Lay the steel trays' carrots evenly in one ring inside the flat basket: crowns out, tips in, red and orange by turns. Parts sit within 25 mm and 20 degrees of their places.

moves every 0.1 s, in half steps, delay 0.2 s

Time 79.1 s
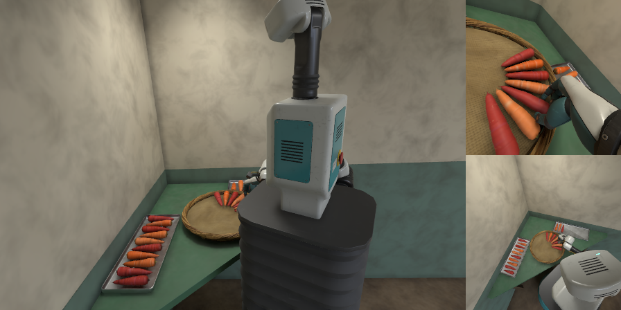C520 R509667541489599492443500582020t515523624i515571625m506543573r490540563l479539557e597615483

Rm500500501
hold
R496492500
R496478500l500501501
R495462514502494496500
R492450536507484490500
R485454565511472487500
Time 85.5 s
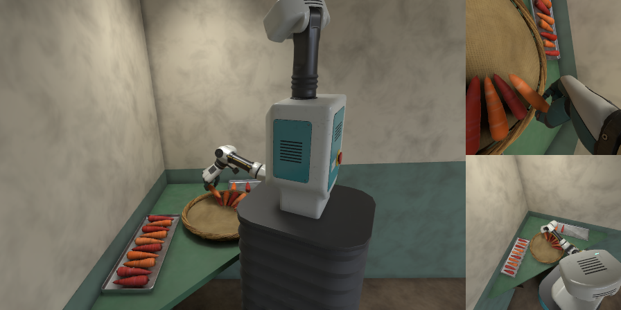C520 R458657552488590541417514445014t515527624i515567625m507545562r490543556l478542551e539618494

hold
R500496496
hold
hold
hold
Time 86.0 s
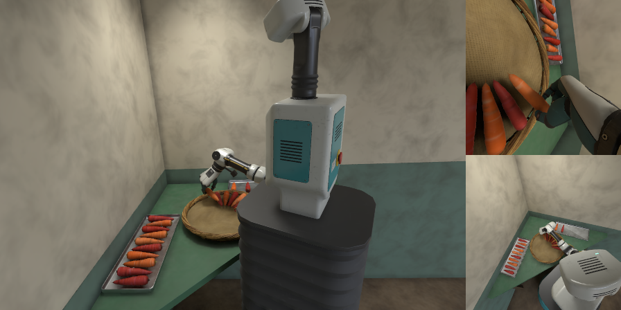C520 R457659550488591541418514444014t515527624i515567625m507545562r490543556l478542551e538618493

R500508498
R502522498
R502532496
R500536498t501514496i503486496
R500528498t500505499i501495499
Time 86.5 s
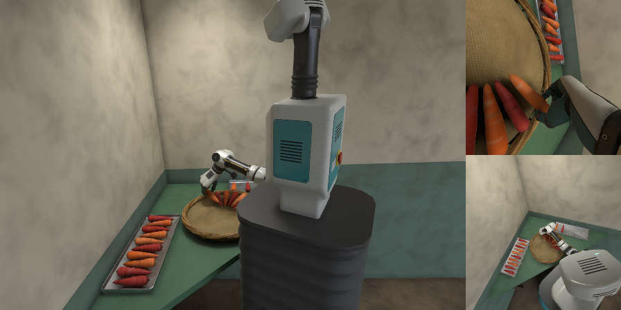C520 R457663550488591541418514444014t515527624i515567625m507545562r490543556l478542551e538618492

R500518498t500499500i500501500
Rt500497500i499503500
R502494496
hold
Rm500499502r500499502l500499501
